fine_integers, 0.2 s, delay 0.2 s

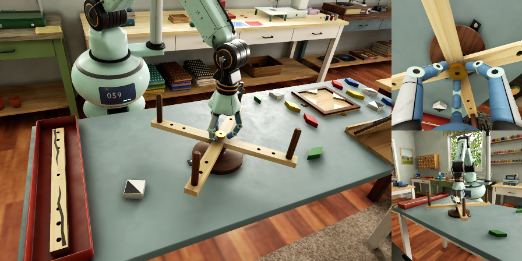R 510 244 877, 0 -1 -100, 100 -1 0, 40, tips 0 -29 146, 24 14 146, -25 14 146. Base. Camera 1099 -121 1371, -74 35 -58, 39 92 6
50961,24364,87693,22312,22040,-79,4050,0,-2859,14648,2401,1406,14634,-2452,1418,14628,0,0,0

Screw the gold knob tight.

50954,24393,87702,10852,29397,-3,4050,0,-2795,14652,2428,1432,14644,-2409,1344,14643,-4,0,0
